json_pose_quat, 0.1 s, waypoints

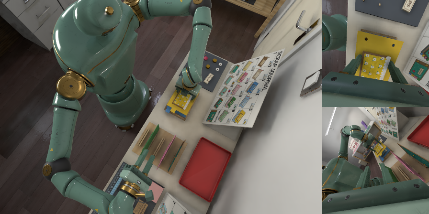R 520 -314 223, -5 94 -33, 77 -17 -62, 30. L 516 47 87, -1 1 -100, 100 -1 -1, 75. Base. Camera 577 -313 920, -16 27 -95, 87 50 0
{"right": {"position": [0.520, -0.314, 0.223], "rotation": [0.532, -0.732, -0.360, -0.226], "gripper": 0.030}, "left": {"position": [0.516, 0.047, 0.087], "rotation": [0.007, -0.711, -0.704, -0.003], "gripper": 0.075}, "base": [0.000, 0.000, 0.000]}

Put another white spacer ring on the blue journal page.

{"right": {"rotation": [0.531, -0.734, -0.358, -0.227]}, "left": {"position": [0.516, 0.046, 0.080], "rotation": [0.002, -0.708, -0.706, 0.003], "gripper": 0.067}}
